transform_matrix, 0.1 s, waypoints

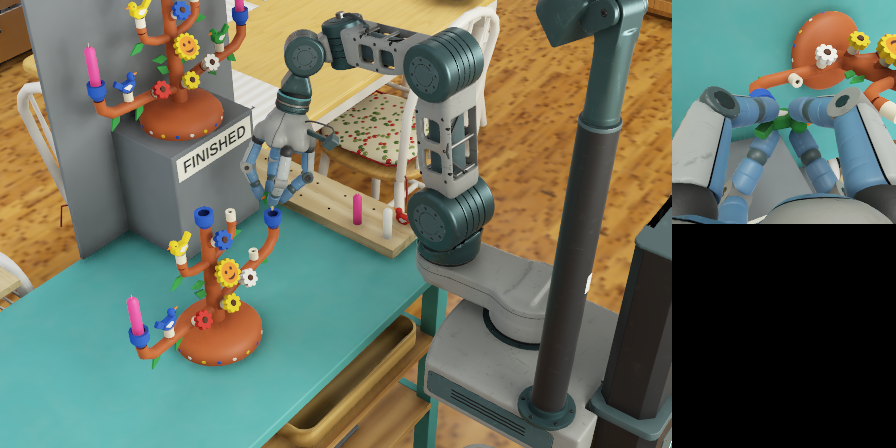R 531 119 1053, 3 36 -93, 70 66 28, 21, tips 0 -19 157, 19 0 157, 0 21 157, -20 0 157. Base. Camera -417 1143 2072, 49 -62 -62, -79 -61 -1
matrix: -0.714 0.700 0.032 0.531 0.662 0.659 0.358 0.119 0.229 0.276 -0.933 1.053; gripper: 0.021; thumb: 0.000 -0.019 0.157; index: 0.019 0.000 0.157; middle: 0.000 0.021 0.157; ring: -0.020 0.000 0.157
base: 0.000 0.000 0.000

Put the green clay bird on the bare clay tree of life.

matrix: -0.767 0.641 0.002 0.534 0.597 0.713 0.369 0.159 0.235 0.284 -0.930 1.026; gripper: 0.006; thumb: 0.000 -0.011 0.153; index: 0.005 0.000 0.150; middle: 0.000 0.006 0.150; ring: -0.006 0.000 0.150
base: 0.000 0.000 0.001
